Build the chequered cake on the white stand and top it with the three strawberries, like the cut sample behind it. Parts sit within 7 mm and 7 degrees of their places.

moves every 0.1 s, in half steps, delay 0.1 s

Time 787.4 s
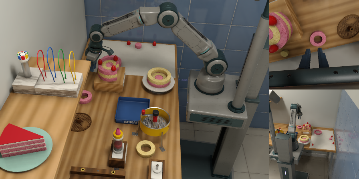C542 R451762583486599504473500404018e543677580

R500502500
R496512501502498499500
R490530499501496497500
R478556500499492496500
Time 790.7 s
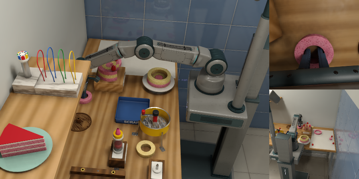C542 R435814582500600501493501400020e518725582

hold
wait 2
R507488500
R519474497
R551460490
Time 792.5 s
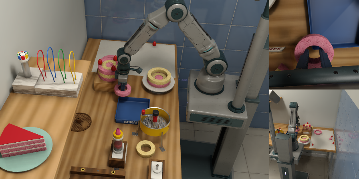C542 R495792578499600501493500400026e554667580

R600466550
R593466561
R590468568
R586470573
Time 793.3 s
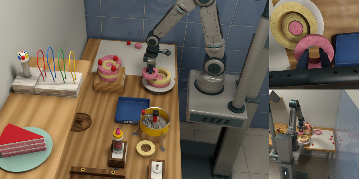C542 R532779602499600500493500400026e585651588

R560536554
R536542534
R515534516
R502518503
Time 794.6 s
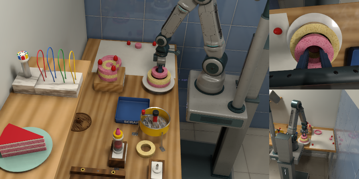C542 R545788613500600500493500400026e583653594

R500512500
R500512500
R500512500
R500512500
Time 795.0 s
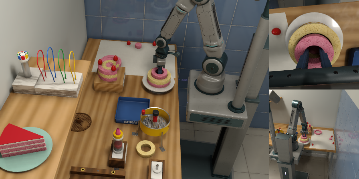C542 R545791613500600500493500400026e581654595

R500512500
R500512500
R502512499
R500512500
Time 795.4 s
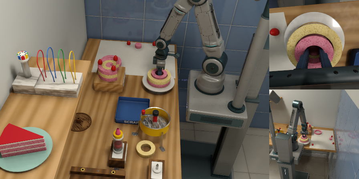C542 R545793613500600500493500400026e578655596

R500510500
hold
hold
R500500500500500500490
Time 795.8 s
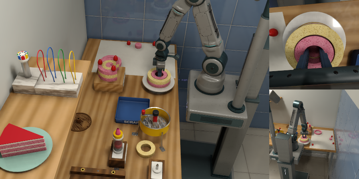C542 R545795613500600500493500400026e576656597

hold
hold
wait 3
R500482500
R498464504
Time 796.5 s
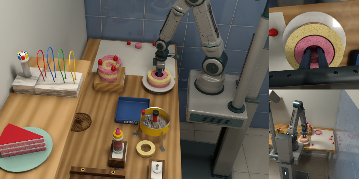C542 R545795613500600500493500400016e576656597

R485446524501498502500
R469440551499496503538
R449456579499496506500
R439480593499494506500
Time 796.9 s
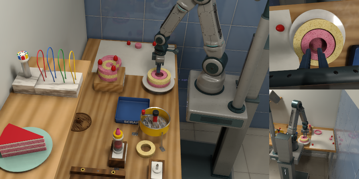C542 R542786618499600501495500400022e584653595

R429502597502494506500
R423508594502492506500
R413510583501494509500
R405510574501492509500
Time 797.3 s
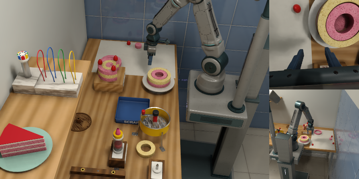C542 R529784637495600500499500400054e577657604

R395510562501492509500
R391510553501492509500
R387512543499492510500
R385512537499492510500
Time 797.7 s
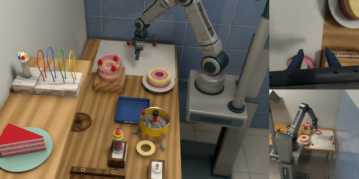C542 R508786650489599500504500400054e566666614

R383512529499492510500
R381510523499492510500
R380510514499492510500
R377510506499492510500
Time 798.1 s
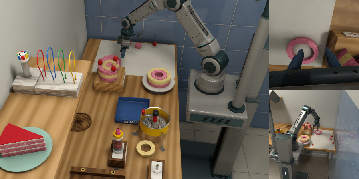C542 R485788657483599498510500401054e555678621

R377510495499492510500
R379510484498492508500
R384510469500492507500
R388512457500494507500
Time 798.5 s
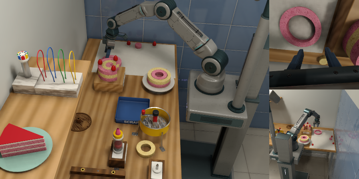C542 R461790657478597496516500401054e543692623

R392518449499494510500
R399530449498494508500
R419552457500494507500
R440566467501496504500
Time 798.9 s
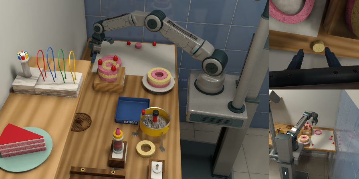C542 R439794647473596494521500402054e531709619

R467560483501498504500
R486542493
R497520499
hold
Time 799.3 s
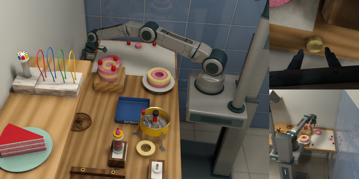C542 R430806643472596494523500403054e526723617

hold
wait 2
R500504500
R499510498
R499512496
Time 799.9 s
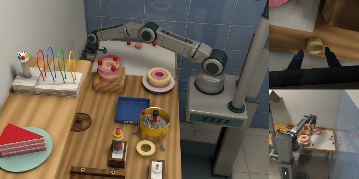C542 R430806643471596494523501403054e526723617

R498512497
R499510498
R498512501
R497512499
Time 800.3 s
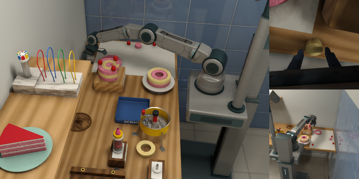C542 R430809642471596494523501403054e525725617

R497510499
R499506498
hold
hold
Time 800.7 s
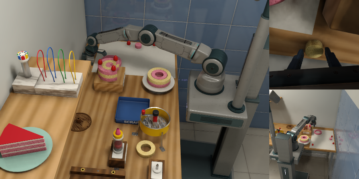C542 R430811642471596494523501403054e525727617

R500500500500500500490
hold
hold
hold
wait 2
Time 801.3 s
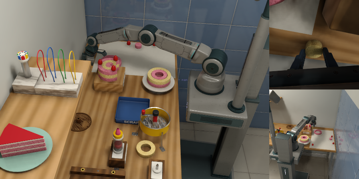C542 R430811642471596494523501403045e525727617

R501482502500498500500
R507464507500496500500
R527446530500492500500
R551444555500486500500
R573452572500482500500
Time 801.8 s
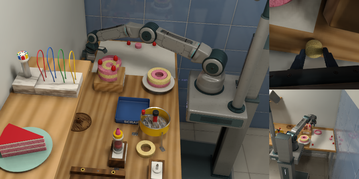C542 R432805644471596493526501403044e527722618

R587466567497480499500
R601472541499478498500
R612472510500476500500
R617468481500476500500
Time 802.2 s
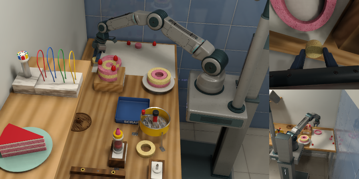C542 R448798657473596489538500408044e538707629

R615468467500476500500
R612468460499474498500
R611470454499472498500
R610470449499472498500
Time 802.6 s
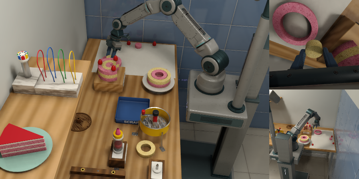C542 R471791651474595485553501415044e554686631

R608470446499472498500
R607470444499472498500
R606470442499474498500
R606472442499474498500
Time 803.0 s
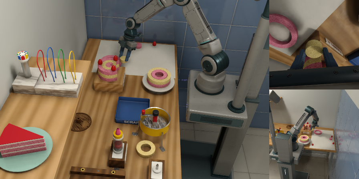C542 R493785641478595480569501427044e569672629

R606472442499474498500
R607476441499476498500
R607480441499476498500
R606484440500478500500
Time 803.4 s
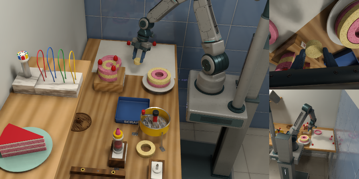C542 R515780629482596477580501441044e584661622

R605490441499480498500
R602506445499482498500
R590520451499484498500
R560532468499490498500
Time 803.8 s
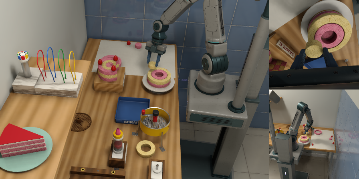C542 R536778617486596475588501453044e596654611

R531534482500494500500
R510524493
hold
R500500500
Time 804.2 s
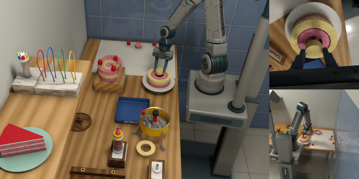C542 R544784612487596474590501457044e597654612

hold
hold
hold
R500500500
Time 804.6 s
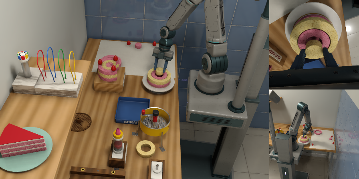C542 R544784612487596474590501457044e597654612

R499504503
R499510503
R499512503
R500512500
R500512500
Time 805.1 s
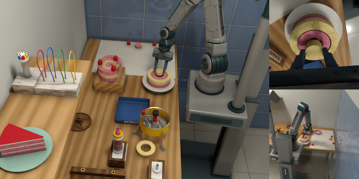C542 R544786613487596474591500458044e596655614

R500512500
R500512500
R500512500
R500512500
